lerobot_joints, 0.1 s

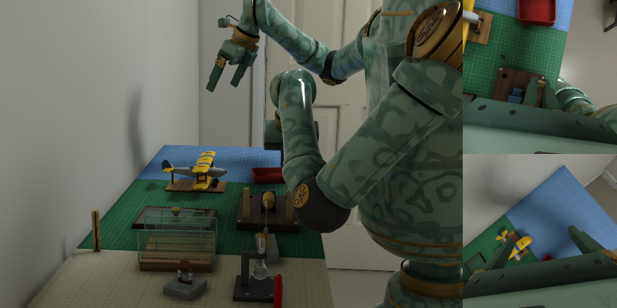R joints 36 65 -7 124 110 -138 -72, 452 -427 235, 41 -20 -89, -44 -90 -1, 110. L joints 40 -7 -66 110 80 -125 -142, 283 -156 84, -1 -43 -90, -100 2 0, 11. Torso joints 318. Base. Camera 324 1059 429, 7 -97 -25, -100 -7 1
{"right_j1.pos": 36.2, "right_j2.pos": 64.7, "right_j3.pos": -6.6, "right_j4.pos": 124.1, "right_j5.pos": 110.3, "right_j6.pos": -138.3, "right_j7.pos": -71.9, "right_grip.pos": 100, "left_j1.pos": 39.5, "left_j2.pos": -6.9, "left_j3.pos": -65.6, "left_j4.pos": 110.5, "left_j5.pos": 80.1, "left_j6.pos": -125.2, "left_j7.pos": -142.1, "left_grip.pos": 10, "t1.pos": 318.3, "forward.pos": 0.0, "left.pos": 0.0, "turn_left.pos": 0.0}

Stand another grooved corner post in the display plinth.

{"right_j1.pos": 36.3, "right_j2.pos": 64.7, "right_j3.pos": -6.6, "right_j4.pos": 124.1, "right_j5.pos": 110.3, "right_j6.pos": -138.3, "right_j7.pos": -71.9, "right_grip.pos": 100, "left_j1.pos": 38.9, "left_j2.pos": -6.4, "left_j3.pos": -65.7, "left_j4.pos": 110.3, "left_j5.pos": 78.8, "left_j6.pos": -124.1, "left_j7.pos": -143.3, "left_grip.pos": 0, "t1.pos": 318.3, "forward.pos": 0.1, "left.pos": 0.0, "turn_left.pos": 0.0}
